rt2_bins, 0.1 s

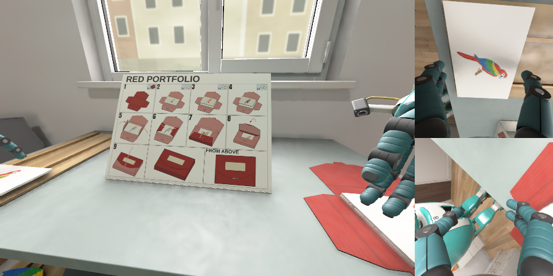R 341 -210 850, -30 62 -73, 31 -66 -68, 80, tips 0 -49 146, 12 48 147, -12 48 147. L 479 525 786, 0 0 -100, 99 -12 0, 126, tips 0 78 144, 12 -77 145, -12 -77 145. Base. Head 0 20. Camera 191 0 968, 94 0 -34, 0 -100 0

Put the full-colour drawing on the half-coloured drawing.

0 128 128 128 128 128 128 92 128 128 128 128 128 128 128 128 128 129 129 125 128 128 128 0 128 128 128 128 128 128 128 128 128 128 128 128 128 128
